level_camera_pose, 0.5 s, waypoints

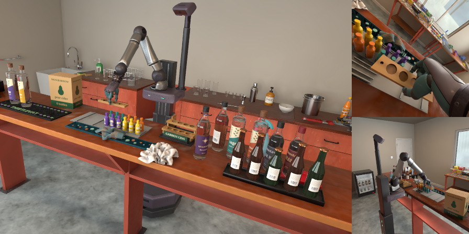R -382 535 1601, 0 100 0, -39 0 -92, 28, tips 15 17 124, 15 76 125, 6 44 64, -10 41 57, -21 40 52. Base. Camera 674, 3 35 93, 100 -9 0
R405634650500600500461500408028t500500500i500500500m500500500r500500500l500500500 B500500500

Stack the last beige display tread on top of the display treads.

R445629635500600500462500407013t502521496i502480496m500501499r500502499l500502499 B500501500
